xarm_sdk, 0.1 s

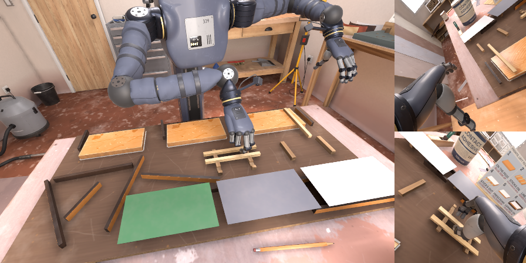R 538 -36 70, 0 0 -100, 100 -7 0, 24, tips 15 28 124, 23 66 125, 6 67 125, -10 40 66, -21 39 60. L 412 440 165, 0 0 -100, -98 17 0, 96, tips 15 29 113, 21 -122 114, 4 -123 115, -13 -124 111, -28 -117 92. Base. Camera 899 -302 482, -74 24 -63, 36 93 -6
right.set_servo_cartesian([538.3, -35.7, 69.7, 180.0, -0.2, 86.2])
right.set_gripper_position(210)
right.move_thumb(15.2, 27.6, 123.9)
right.move_index(23.3, 66.0, 125.0)
right.move_middle(6.0, 66.7, 125.1)
right.move_ring(-9.7, 40.5, 66.4)
right.move_little(-21.1, 38.8, 59.7)
left.set_servo_cartesian([412.0, 439.6, 164.6, -180.0, -0.1, -100.1])
left.set_gripper_position(850)
left.move_thumb(15.1, 28.9, 113.2)
left.move_index(21.4, -122.1, 113.8)
left.move_middle(4.3, -122.5, 115.0)
left.move_ring(-12.7, -123.6, 110.6)
left.move_little(-28.2, -116.9, 92.4)
base.move(0.0, 0.0, 0.0)

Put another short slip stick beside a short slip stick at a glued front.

right.set_servo_cartesian([542.8, -60.8, 60.6, 179.7, 0.0, 79.2])
right.set_gripper_position(213)
right.move_thumb(15.4, 28.2, 123.9)
right.move_index(23.3, 65.2, 125.0)
right.move_middle(6.0, 66.5, 125.1)
right.move_ring(-9.7, 40.5, 65.9)
right.move_little(-20.9, 38.7, 59.7)
left.set_servo_cartesian([412.1, 439.8, 164.4, -180.0, -0.1, -100.1])
left.move_thumb(14.9, 29.1, 112.5)
left.move_index(21.4, -122.6, 113.3)
left.move_ring(-12.7, -123.0, 111.4)
left.move_little(-28.9, -118.9, 90.4)
